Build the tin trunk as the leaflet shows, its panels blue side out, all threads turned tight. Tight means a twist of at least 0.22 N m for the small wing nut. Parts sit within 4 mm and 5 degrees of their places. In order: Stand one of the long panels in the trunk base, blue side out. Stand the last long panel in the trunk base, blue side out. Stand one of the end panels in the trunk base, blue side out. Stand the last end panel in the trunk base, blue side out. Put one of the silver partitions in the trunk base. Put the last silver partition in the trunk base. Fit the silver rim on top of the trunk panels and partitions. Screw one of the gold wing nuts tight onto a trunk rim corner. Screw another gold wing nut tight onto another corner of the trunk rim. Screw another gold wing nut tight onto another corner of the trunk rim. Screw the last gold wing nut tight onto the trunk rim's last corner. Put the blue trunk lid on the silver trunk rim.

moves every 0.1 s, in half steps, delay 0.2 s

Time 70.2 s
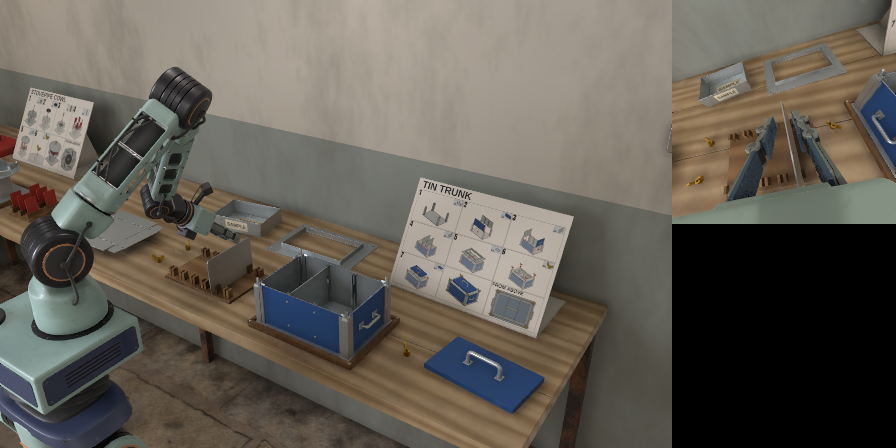C527 R421708637543567561582500443030e425592556

R500538500
R500524500
R500514500
R500506500
hold
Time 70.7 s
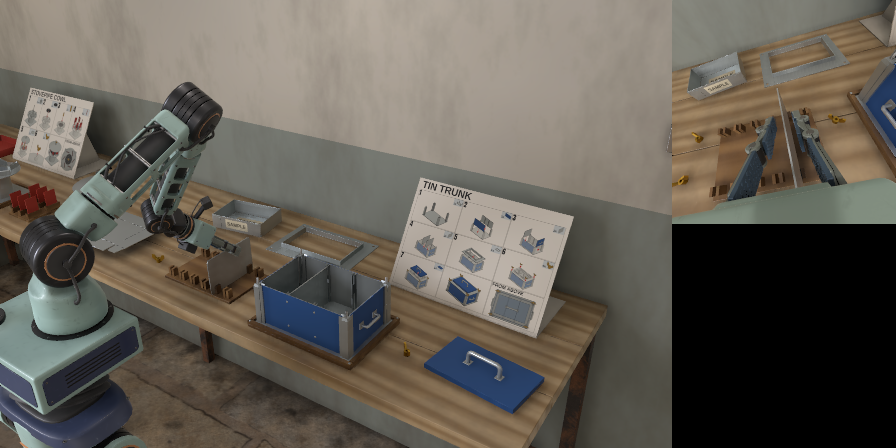C527 R421718637544567560582498443030e427600561

hold
R500500500498500500470
hold
hold
hold
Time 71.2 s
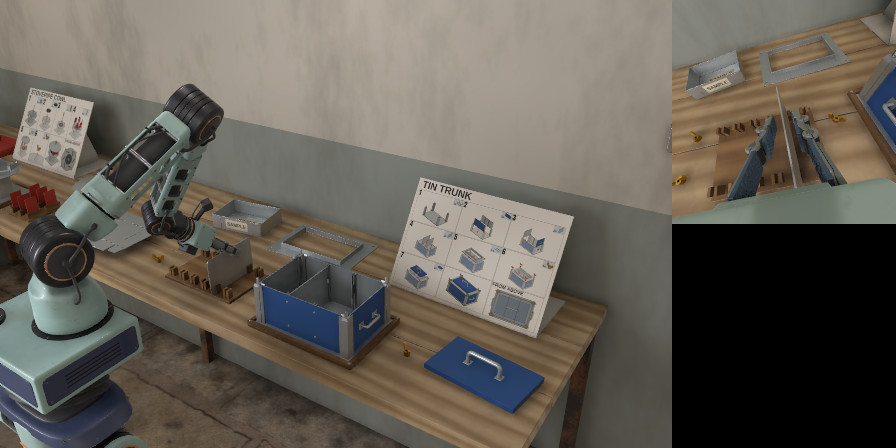C527 R421719637544567560582498443026e427600561

hold
hold
hold
hold
R500494500
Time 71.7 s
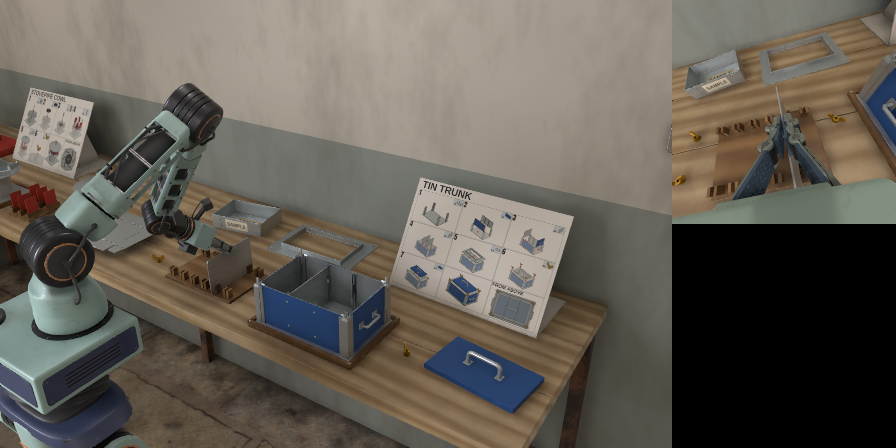C527 R421719637544567560582497443001e427600561

R500472500
R498446500
R498418500502500500500
R500402500
R502392498502500502500
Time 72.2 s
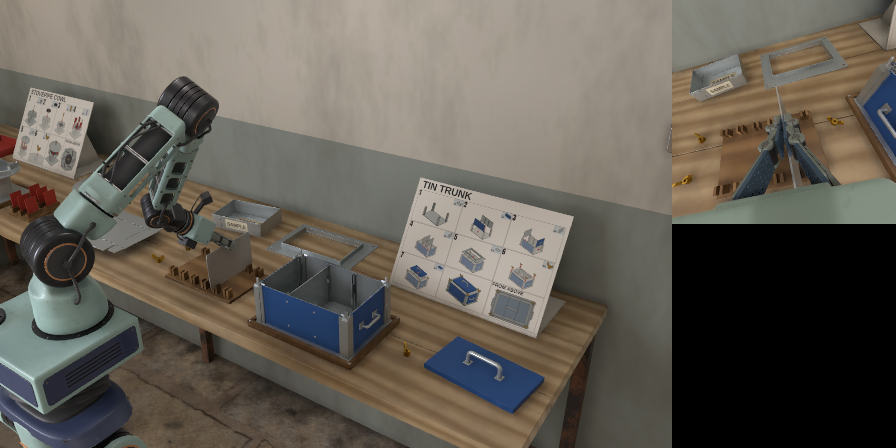C527 R420711637543567560582498443001e423590556

R503394495
R516400488
R533414475502502500500
R557448458
R577480443
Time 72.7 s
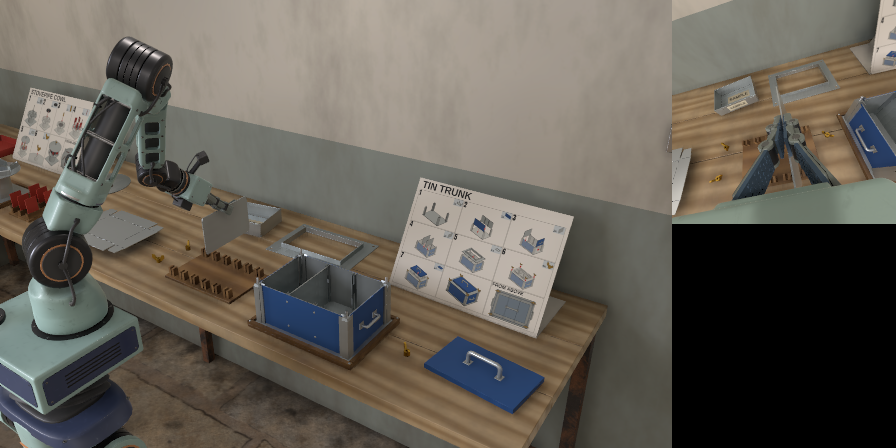C527 R423682635543567561582500443001e405568535

R586496436
R588498433
R588500431
R586500434
R588500433
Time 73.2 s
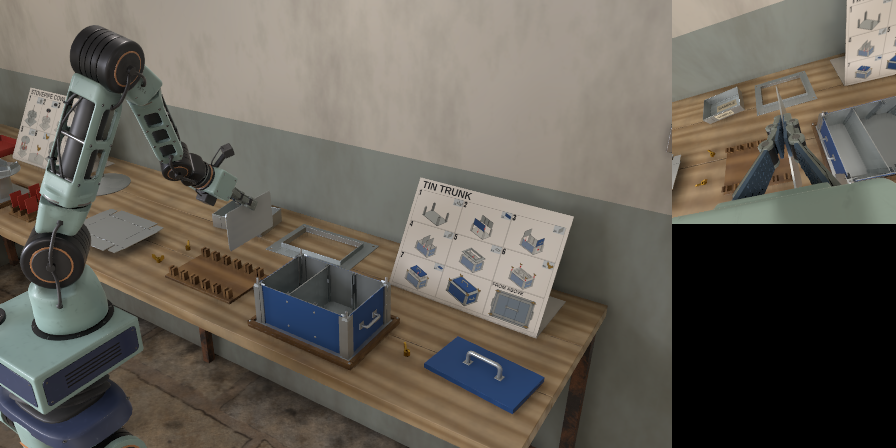C527 R444678619543566561582500443001e405564519

R586500436
R586500436
R588500431
R586500432
R586500434
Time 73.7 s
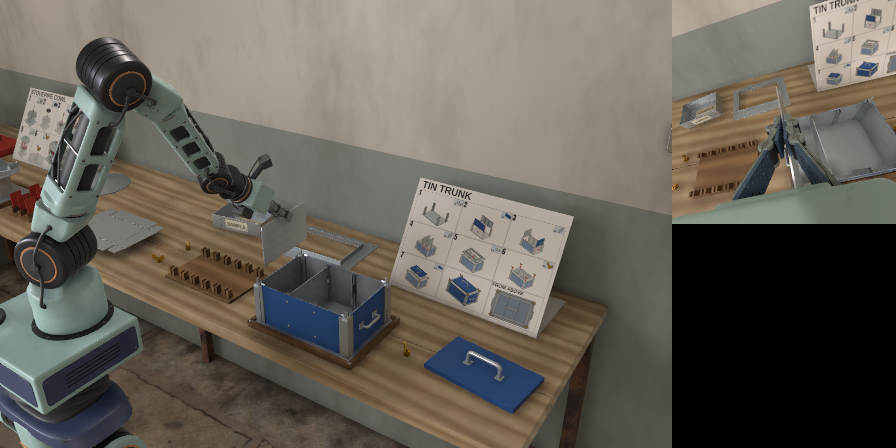C527 R467678601543566561582500443001e414569501

R584500436
R580504439
R557516456
R531528476
R513522490
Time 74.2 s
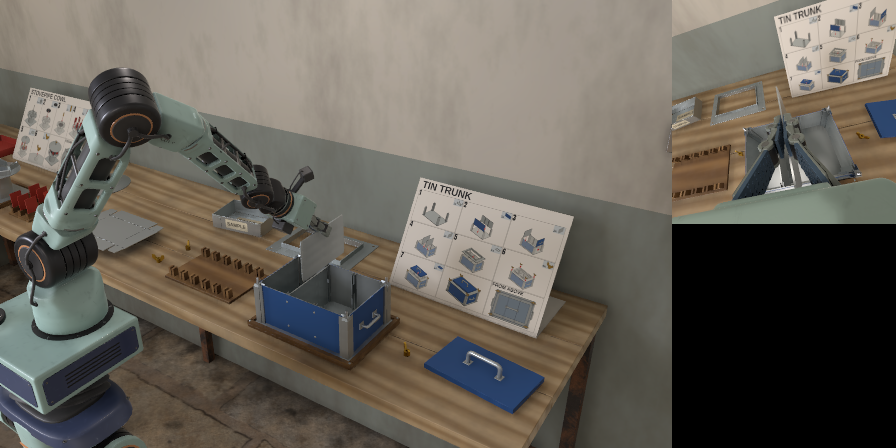C527 R490679584542566562582500443001e422577485

R504510497
hold
R500500500
R500498500498500500500
hold
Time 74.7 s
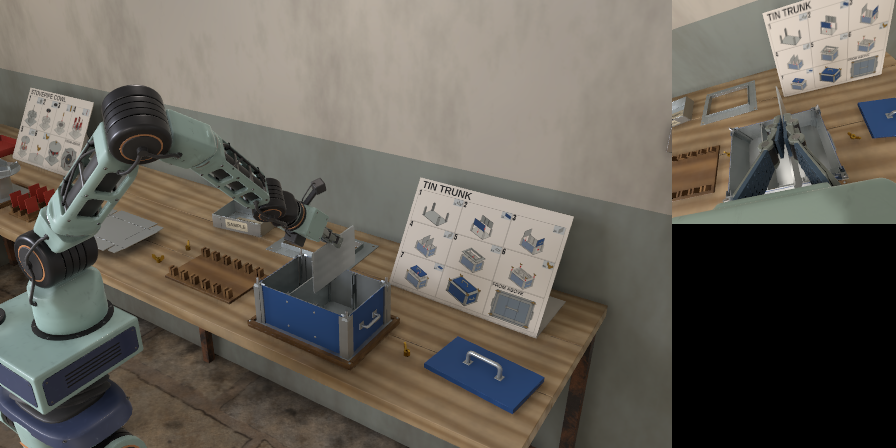C527 R493683582543566562582500443001e425580484

hold
hold
R500516502500500502500
R501530506
R503536506500500502500
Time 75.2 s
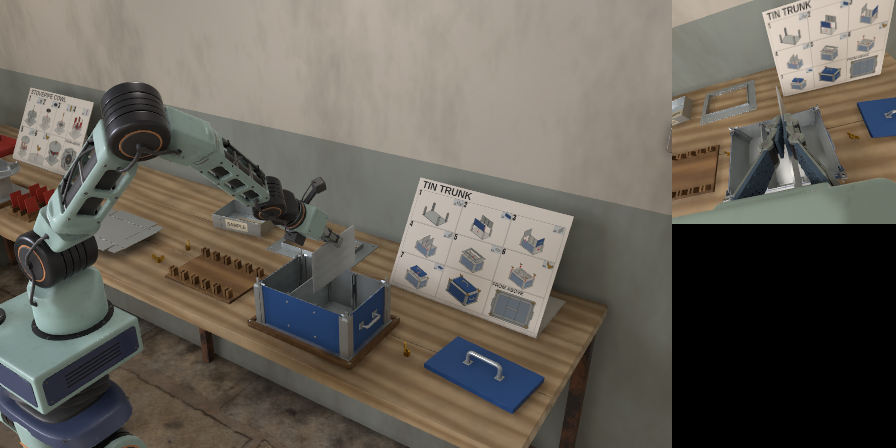C527 R493683582543567561582500443001e425580485

R501532504
R500528502
R498530500
R500540500
R500554500
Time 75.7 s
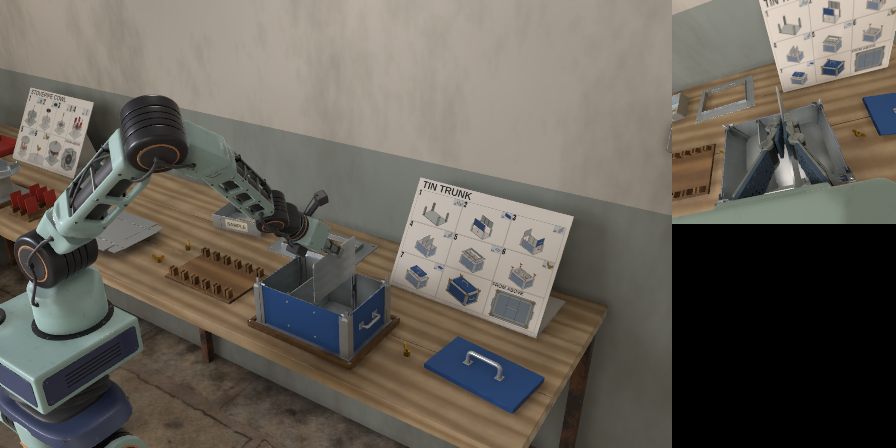C527 R493692583542567561582501443001e432586485

R500568500
R498572500
R498570500e539552505
R500562500
R498548500
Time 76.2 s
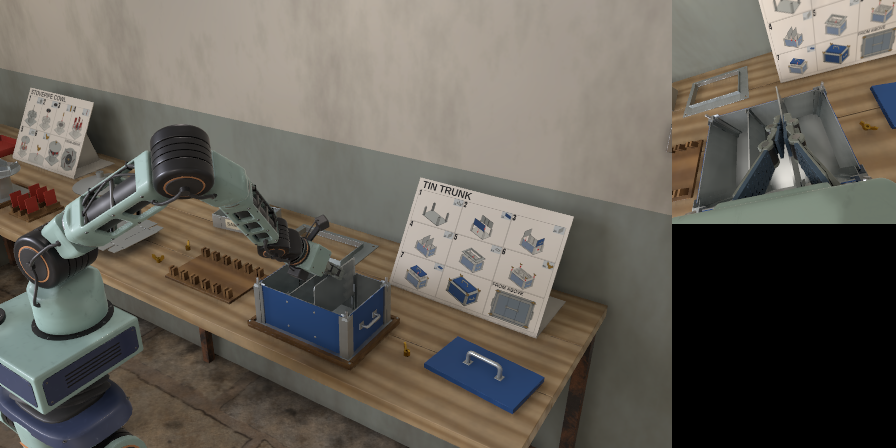C527 R493709583542567561582501443001e443599484

R500530498498500500500
R500514498
hold
R498502500
hold
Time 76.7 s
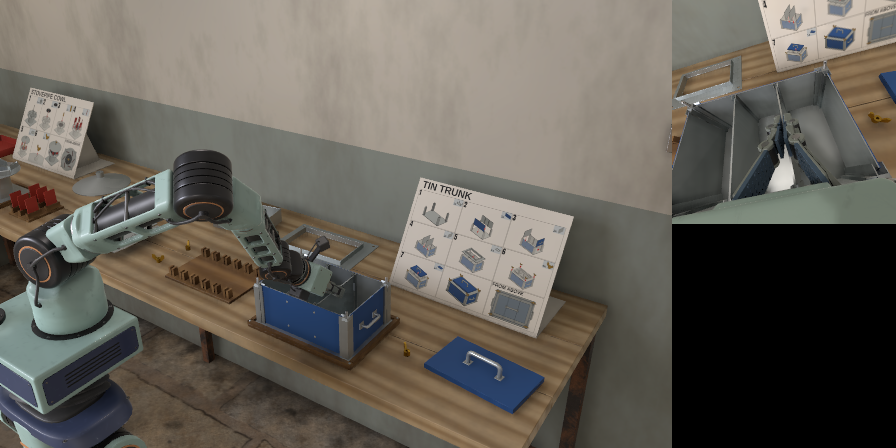C527 R493718583542567561582501443001e446605484

R498502500500500502516
hold
hold
hold
R500494500500500500514
R500470500
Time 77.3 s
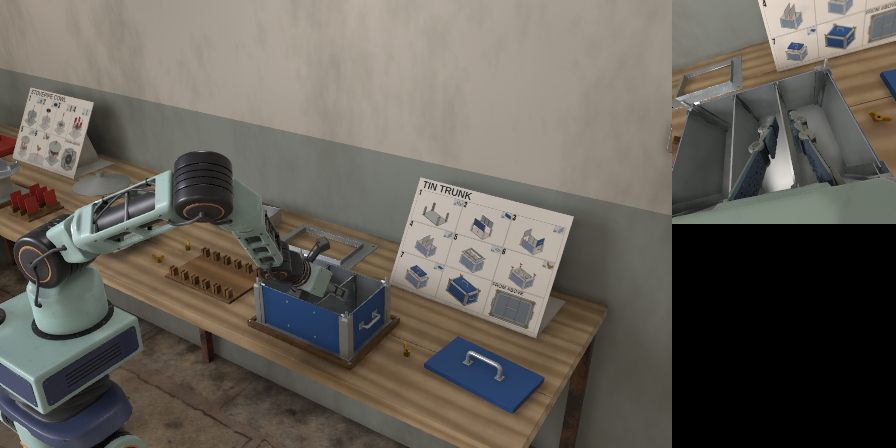C527 R493718583541567561582501443022e446606484

R500442500500500500530
R500422498
R502412498500500500528
R500420500
R500440500
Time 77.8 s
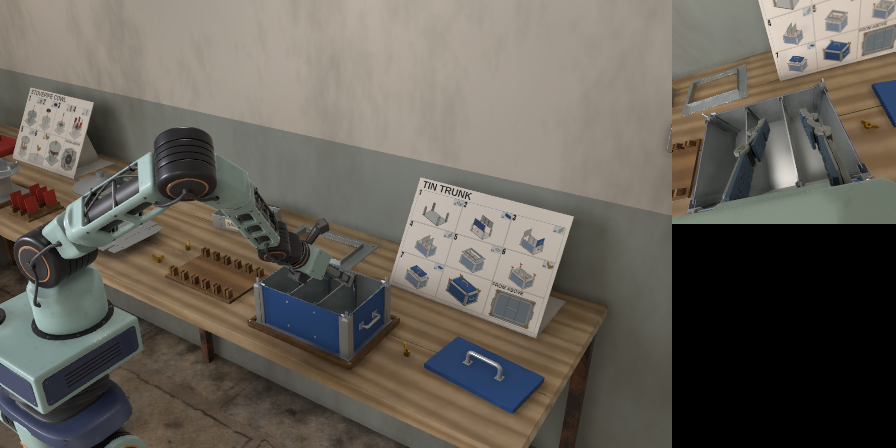C527 R493702583542567561582501443067e437592484

R502466502
R502490500
hold
hold
hold
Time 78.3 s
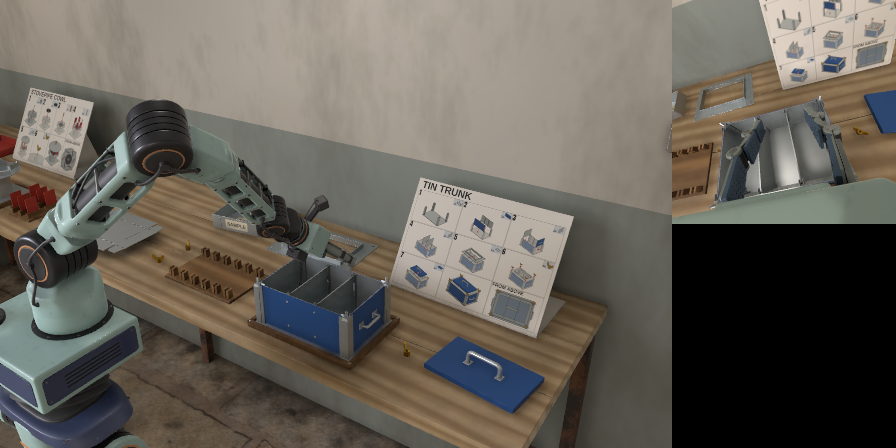C527 R493693583541567561582501443070e432586485

B503502500
B507507500
B512513500
B517518500
B521522500
B524526500
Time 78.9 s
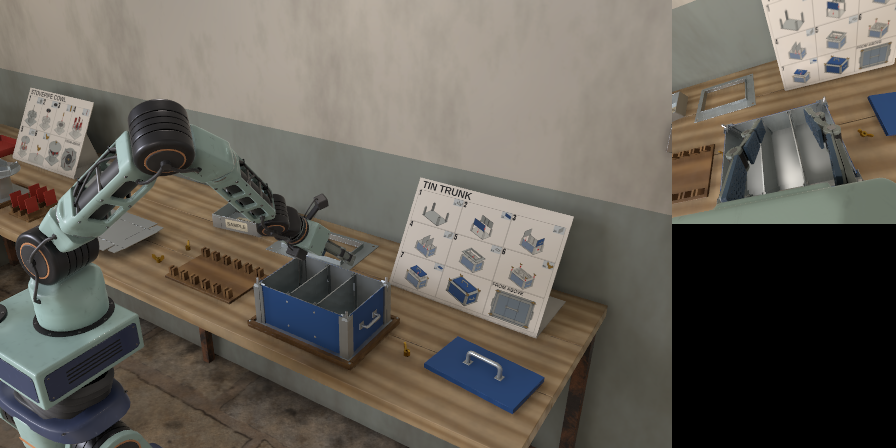C527 R492693588541567561582501443070e431586491

B527529500
B530532500
B533534500
B534536499
B534536499
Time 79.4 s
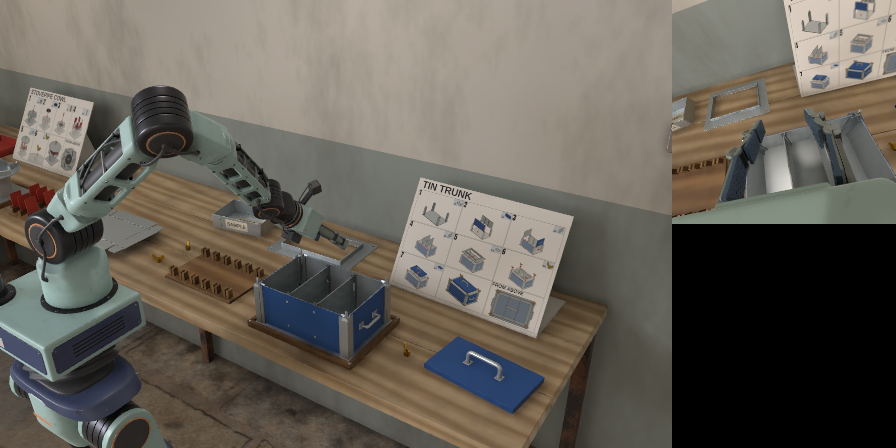C527 R488693609541567561582501443070e426586514

B534536500
B533534500
B532534500
B529531500
B527528500
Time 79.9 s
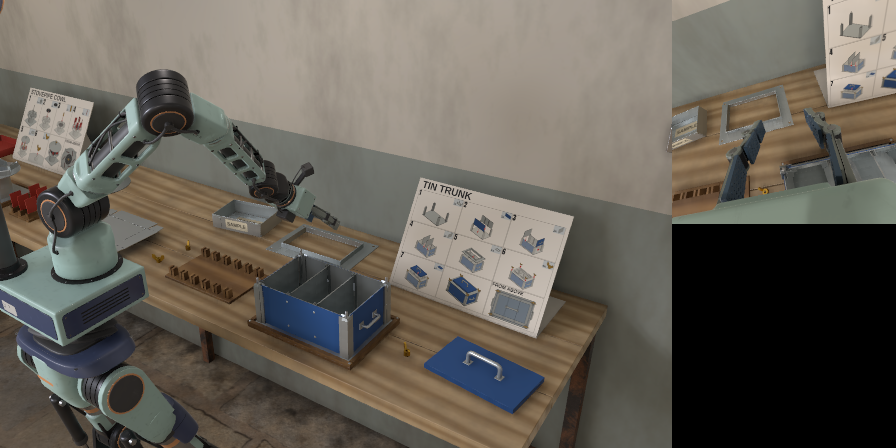C527 R483693636542567561582501443070e421586540

B523523500
B519520500
B514515500
B509510500
B505505500
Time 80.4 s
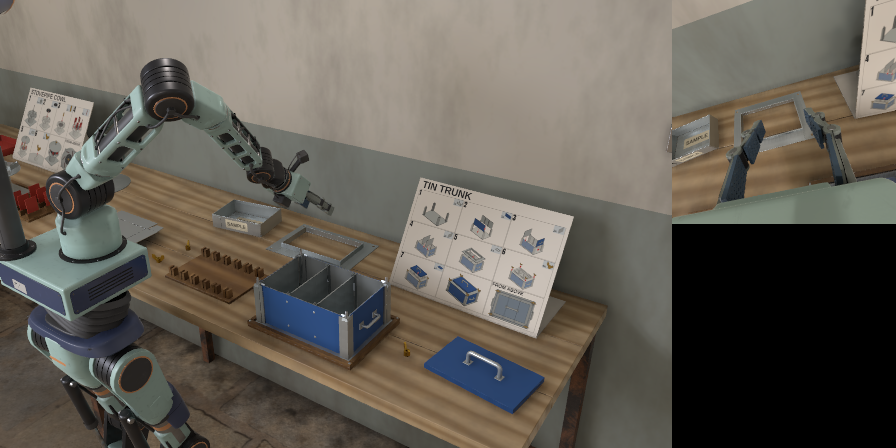C527 R479694655542567561582501443070e418586557

hold
hold
hold
hold
R500502502500502500500
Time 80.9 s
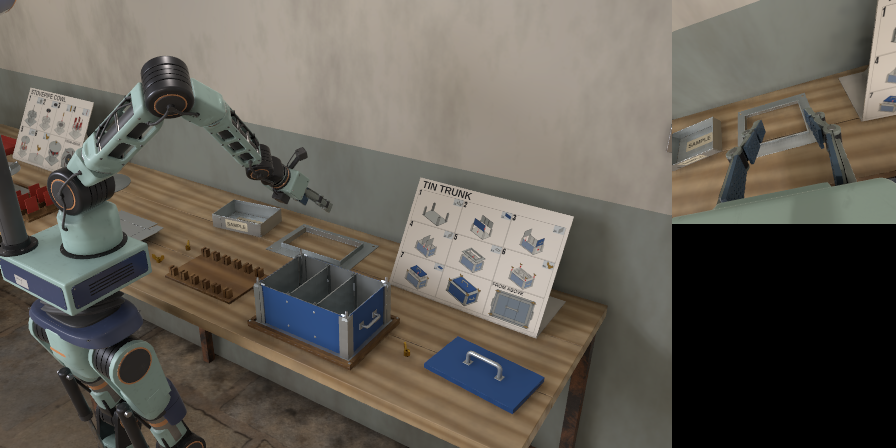C527 R478693657542567561582501443070e417586559

R502510512500514500500
R503520522500530502500
R502528532498542502500
R505530534498550500500
R507532533498554500500
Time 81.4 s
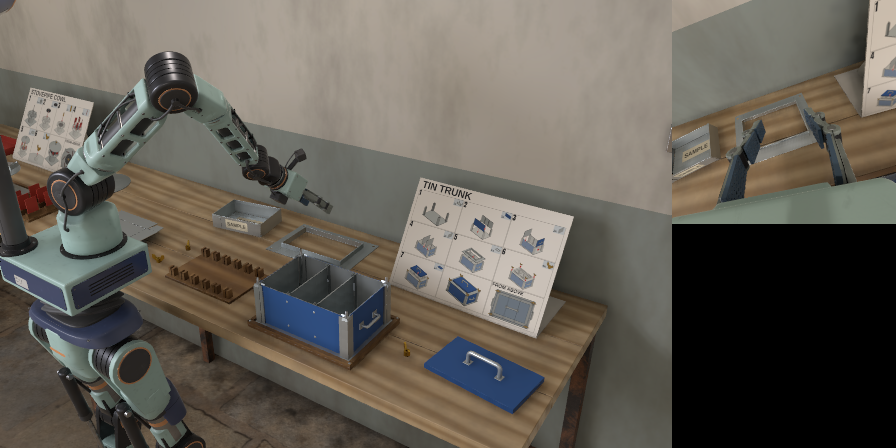C527 R479697660550568554572502431070e419584573

R507532533498554500500
R505534536498554502500
R505534534498554502515
R503534534498554502500
R503536536498554500532
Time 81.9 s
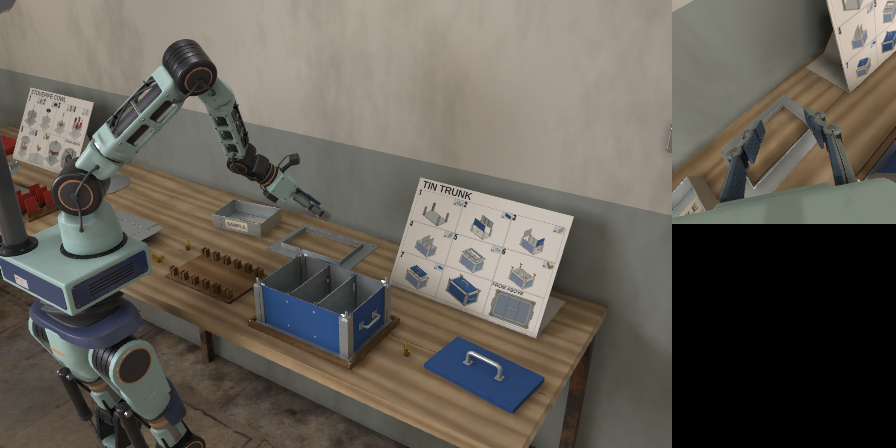C527 R481705670569569524530502405070e421589604

R503536536500554500500
R503536534500554502534
R502536532500554502500
R503540534500552502528
R502554532500548500500
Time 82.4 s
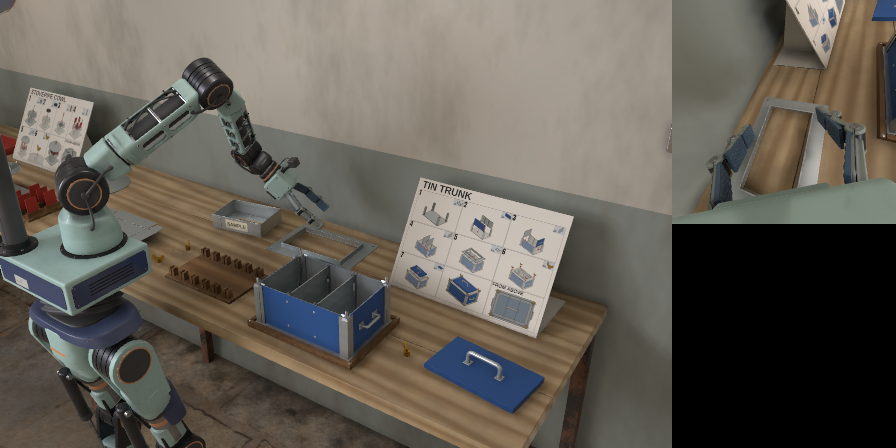C527 R482715679570570486479501402115e424608628

R502564528500544500500
R500558518502528500500
R503540508502510498500
R504522501
R502512502
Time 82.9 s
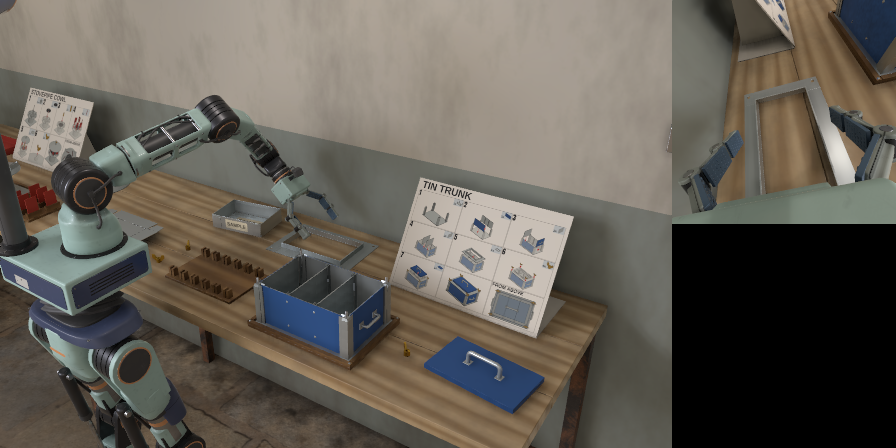C527 R481730686559571461444500417137e421632643

hold
hold
hold
hold
hold
